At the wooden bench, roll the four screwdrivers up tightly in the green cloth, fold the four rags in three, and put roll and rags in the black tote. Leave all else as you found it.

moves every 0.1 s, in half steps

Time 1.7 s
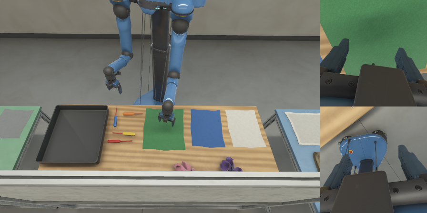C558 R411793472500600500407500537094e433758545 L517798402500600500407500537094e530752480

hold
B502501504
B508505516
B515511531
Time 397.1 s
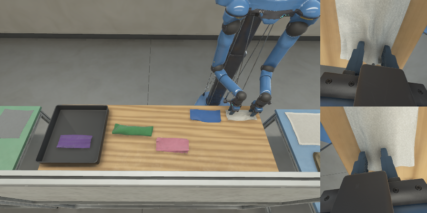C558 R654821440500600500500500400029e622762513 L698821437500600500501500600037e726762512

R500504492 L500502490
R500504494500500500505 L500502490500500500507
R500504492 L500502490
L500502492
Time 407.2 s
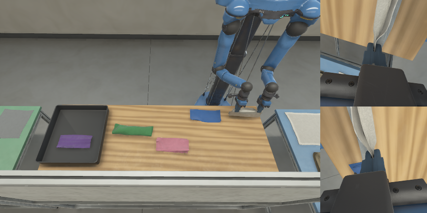C558 R653792426500597474500474403004e623762510 L696791425500596474500526596003e725762510

R483452472484500500500 L483452472484500498500
R479452466484500500500 L479452466484500500500
R475452460484500500500 L475452462484500500500
R473454461484500500500 L475454460484500500500
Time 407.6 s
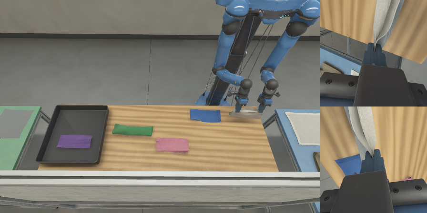C558 R648781418500593463500463407004e624762508 L692781418500593462500538593003e723762505

R479466468488502500500 L481466468488500500500
R488480480492502500500 L488480480492500500500
R494490492 L496490492
hold
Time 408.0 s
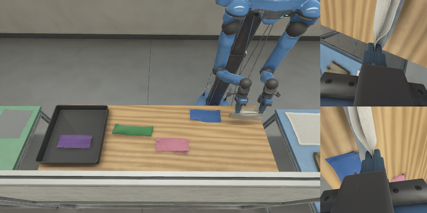C558 R646777414500591458500458409004e624762505 L689777414500591458500542591003e721761502

hold
hold
L500500500
hold
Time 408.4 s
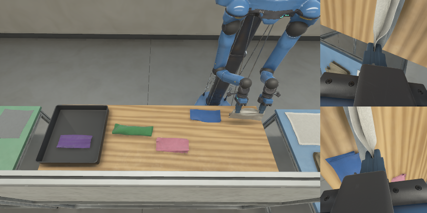C558 R646777414500591458500458409004e624762506 L689777414500591458500542591003e721761502

hold
hold
hold
B500498500
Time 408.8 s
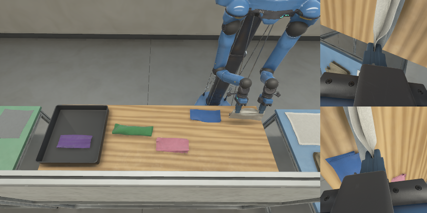C558 R646777414500591458500458409004e624762506 L689777414500591458500542591003e721761502

B500496500
B501492500
B501489500
B501485500
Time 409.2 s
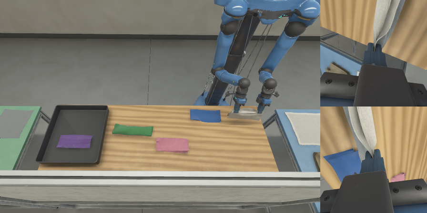C558 R642777414500591458500458409004e621762505 L686777414500591458500542591003e718761502

B501483500
B502480501
B502477501
B503473500
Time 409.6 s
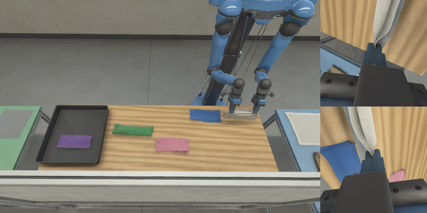C558 R633777413500591458500458409004e612762505 L676777413500591458500542591003e709761501

B503470500
B503468501
B503465501
B503462500
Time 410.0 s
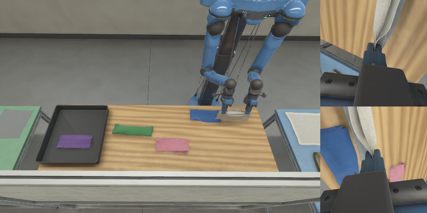C558 R618777412500591458500458409004e598762504 L662777412500591458500542591003e695761500

B503460500
B504458501
B504455501
B504452501
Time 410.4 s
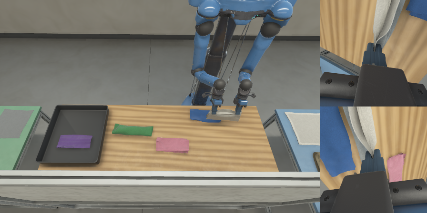C558 R599777411500591458500458409004e579762502 L643777411500591458499542591003e676761499

B504450500
B505448500
B505446501
B505444501
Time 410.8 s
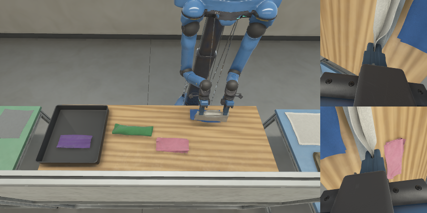C558 R576777409501591458500458409004e556762500 L619777409500591458499542591003e653761497

B505443501
B505441501
B505439501
B505438501
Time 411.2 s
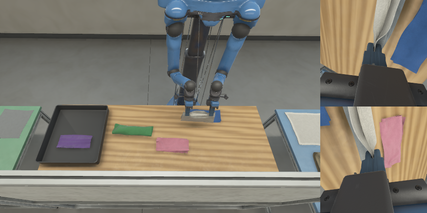C558 R550777407501591458501458409004e530762498 L593777407500591458499542591003e627761496

B505437501
B506436501
B506435500
B506434500
